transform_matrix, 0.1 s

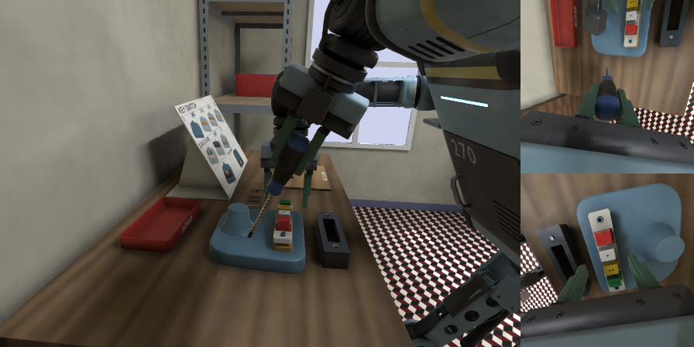R 483 26 105, 0 5 -100, 100 -1 0, 67. L 483 199 241, 38 -18 -91, -89 20 -41, 29. Base. Camera 487 644 364, 8 -95 -31, -100 -9 2
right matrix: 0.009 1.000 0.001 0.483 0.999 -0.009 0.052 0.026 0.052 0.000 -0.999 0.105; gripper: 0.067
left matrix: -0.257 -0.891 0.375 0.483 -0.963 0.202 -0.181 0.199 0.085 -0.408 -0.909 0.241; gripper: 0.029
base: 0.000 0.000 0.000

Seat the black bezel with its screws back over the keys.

right matrix: 0.001 1.000 -0.007 0.456 0.999 -0.001 0.034 0.027 0.034 -0.008 -0.999 0.116; gripper: 0.066
left matrix: -0.257 -0.890 0.376 0.483 -0.963 0.201 -0.181 0.199 0.085 -0.408 -0.909 0.241; gripper: 0.000
